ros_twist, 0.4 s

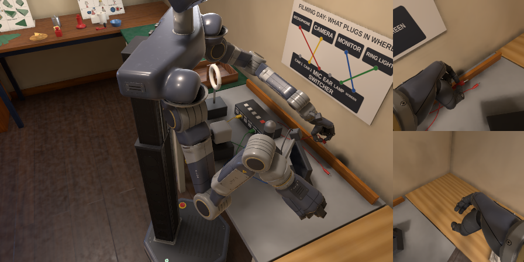R 443 -330 362, 24 35 -90, 82 -57 0, 29, tips 15 25 124, 23 69 126, 6 69 125, -10 40 66, -21 39 60. L 594 152 160, 16 -25 -96, -91 -41 -5, 0, tips 18 -36 106, 18 -56 108, 7 -45 62, -10 -43 56, -22 -42 51. Base. Camera 249 -813 1011, -16 73 -67, 98 21 -1

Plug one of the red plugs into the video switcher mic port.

right_twist: {linear: {x: 0.000, y: 0.000, z: 0.000}, angular: {x: 0.00, y: 0.00, z: 0.00}}
right_gripper: {position: 0.029}
right_thumb: {thumb_x: 0.000, thumb_y: 0.000, thumb_z: 0.000}
right_index: {index_x: 0.000, index_y: 0.000, index_z: 0.000}
right_middle: {middle_x: 0.000, middle_y: 0.000, middle_z: 0.000}
right_ring: {ring_x: 0.000, ring_y: 0.000, ring_z: 0.000}
right_little: {little_x: 0.000, little_y: 0.000, little_z: 0.000}
left_twist: {linear: {x: -0.005, y: 0.011, z: 0.029}, angular: {x: 0.00, y: -0.02, z: 0.12}}
left_gripper: {position: 0.000}
left_thumb: {thumb_x: -0.002, thumb_y: 0.015, thumb_z: 0.008}
left_index: {index_x: -0.003, index_y: -0.012, index_z: 0.007}
left_middle: {middle_x: 0.000, middle_y: 0.000, middle_z: 0.000}
left_ring: {ring_x: 0.000, ring_y: 0.000, ring_z: 0.000}
left_little: {little_x: 0.000, little_y: 0.000, little_z: 0.000}
cmd_vel: {linear: {x: 0.000, y: 0.000}, angular: {z: 0.000}}
